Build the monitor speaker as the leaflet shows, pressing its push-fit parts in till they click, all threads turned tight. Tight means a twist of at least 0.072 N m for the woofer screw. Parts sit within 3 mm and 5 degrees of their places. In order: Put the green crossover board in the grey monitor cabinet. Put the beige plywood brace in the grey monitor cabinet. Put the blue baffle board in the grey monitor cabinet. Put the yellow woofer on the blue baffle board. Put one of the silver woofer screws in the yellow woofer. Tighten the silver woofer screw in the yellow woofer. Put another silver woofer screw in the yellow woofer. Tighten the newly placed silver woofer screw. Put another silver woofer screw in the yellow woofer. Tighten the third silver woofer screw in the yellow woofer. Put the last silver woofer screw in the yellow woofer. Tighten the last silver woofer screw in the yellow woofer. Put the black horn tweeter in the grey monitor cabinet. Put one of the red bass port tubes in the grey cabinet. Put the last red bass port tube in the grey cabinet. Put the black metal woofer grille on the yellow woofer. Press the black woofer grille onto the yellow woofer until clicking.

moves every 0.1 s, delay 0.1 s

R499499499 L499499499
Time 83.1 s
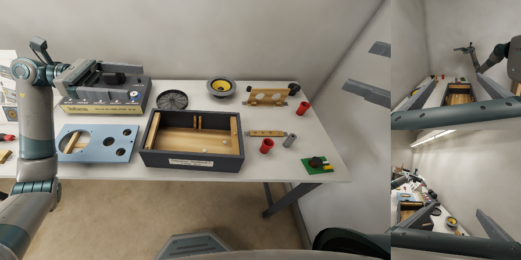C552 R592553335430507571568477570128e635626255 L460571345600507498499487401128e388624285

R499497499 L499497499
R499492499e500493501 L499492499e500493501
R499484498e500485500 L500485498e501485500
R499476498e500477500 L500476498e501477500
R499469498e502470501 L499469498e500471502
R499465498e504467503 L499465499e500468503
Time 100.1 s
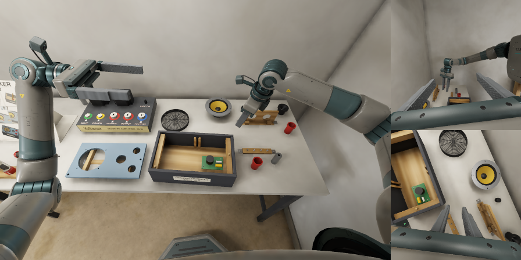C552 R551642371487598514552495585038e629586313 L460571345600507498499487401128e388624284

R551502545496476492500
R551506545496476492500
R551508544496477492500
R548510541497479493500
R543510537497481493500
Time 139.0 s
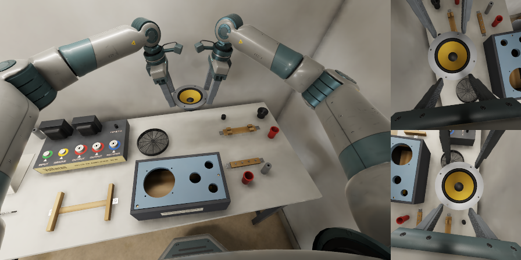C552 R513622388480598498491500600079e591576338 L476622385520598501510500400079e402561324

hold
B497501500
B488503500
B475505501
B461508501
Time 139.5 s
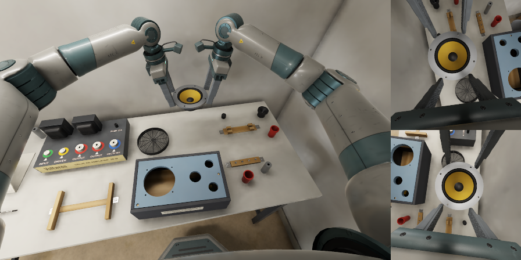C552 R513622387480598497491501600079e591575337 L476623384520598501510499400079e402561323

R484492490501500505500 B450511501
B441513501
B437514502
B436514502
B439514502
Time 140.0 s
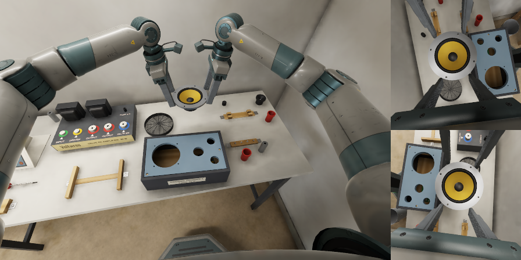C552 R513621388480598498491500600079e592576341 L476622384520598502509500400079e402561328

B445512501
B453510501
R486497498 B464508501
B476505501
hold
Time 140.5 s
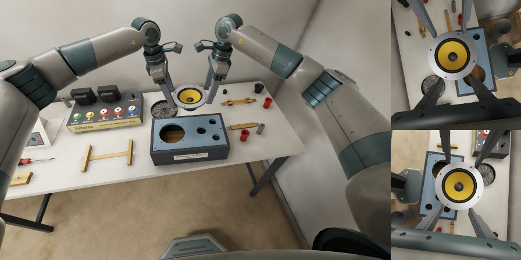C552 R513621389480598498491500600079e591576340 L476622386520598502509500400079e402561327

hold
hold
hold
hold
hold
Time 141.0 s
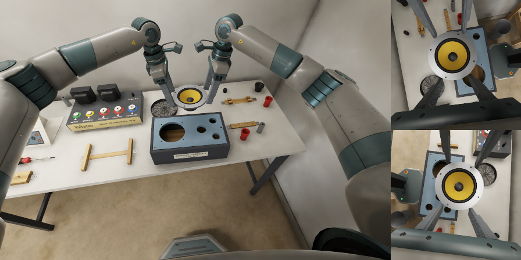C552 R513622388480598497491501600079e591576336 L476623384520598501509499400079e402561323

hold
hold
hold
hold
hold
